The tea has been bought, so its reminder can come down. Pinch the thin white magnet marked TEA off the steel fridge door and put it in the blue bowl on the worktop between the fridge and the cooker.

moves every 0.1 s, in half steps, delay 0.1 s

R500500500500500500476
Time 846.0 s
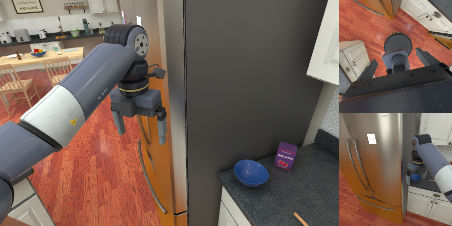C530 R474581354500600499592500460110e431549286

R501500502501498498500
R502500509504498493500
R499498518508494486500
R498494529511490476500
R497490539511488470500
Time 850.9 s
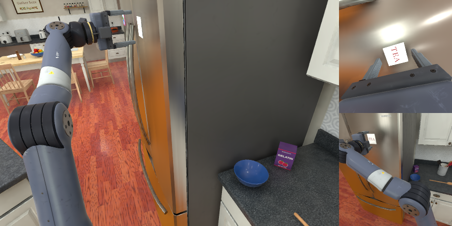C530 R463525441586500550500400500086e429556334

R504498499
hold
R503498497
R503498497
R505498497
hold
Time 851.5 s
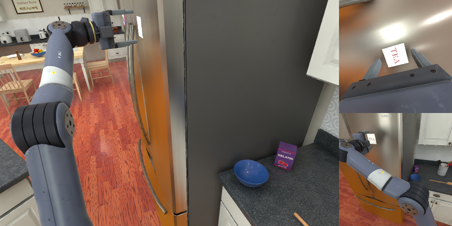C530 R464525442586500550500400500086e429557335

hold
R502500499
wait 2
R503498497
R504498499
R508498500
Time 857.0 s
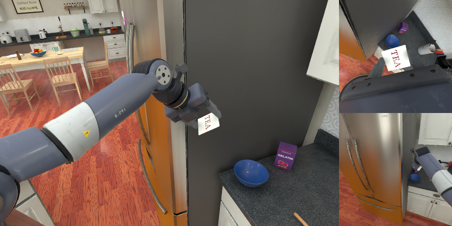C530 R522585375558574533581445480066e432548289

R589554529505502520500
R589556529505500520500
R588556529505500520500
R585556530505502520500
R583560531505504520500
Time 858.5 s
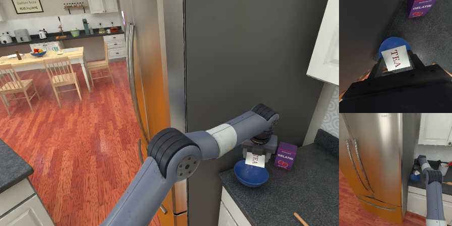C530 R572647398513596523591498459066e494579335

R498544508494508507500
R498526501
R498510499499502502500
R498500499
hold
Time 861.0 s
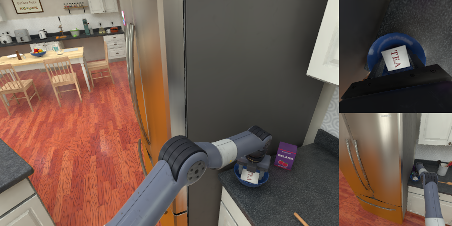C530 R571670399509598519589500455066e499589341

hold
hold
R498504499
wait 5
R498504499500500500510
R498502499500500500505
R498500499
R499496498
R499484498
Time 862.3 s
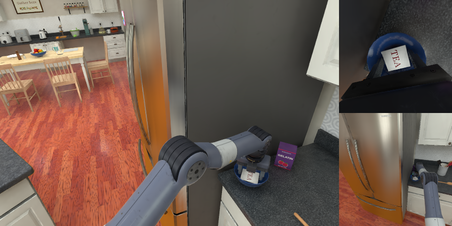C530 R571671400509598519589500455071e499589341

R498468499
R498442499
R498422499
R499410498
R499414498
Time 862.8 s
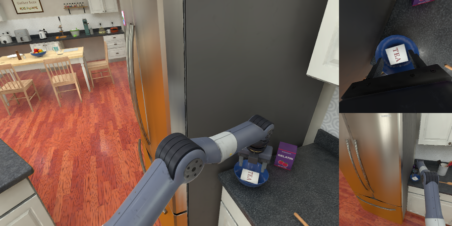C530 R571657400510598519589500455071e498586340

R499432498
R499454498
R498474499
R498490499
hold
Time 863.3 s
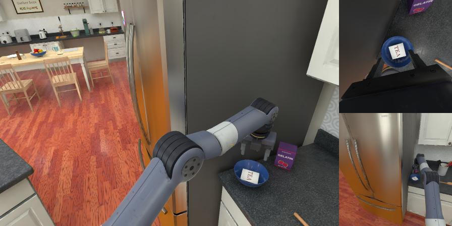C530 R571644400509598519589500455071e497584339

hold
hold
hold
hold
hold
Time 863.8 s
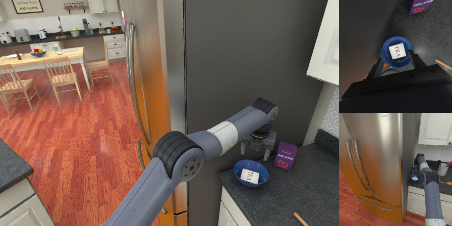C530 R571644400509598519589500455071e497584339

hold
hold
hold
hold
hold
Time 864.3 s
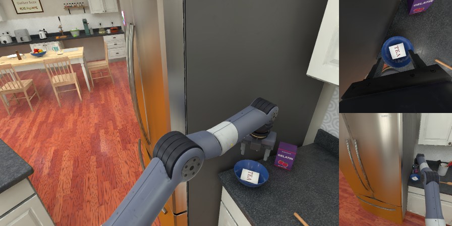C530 R571644400509598519589500455071e497584339

done
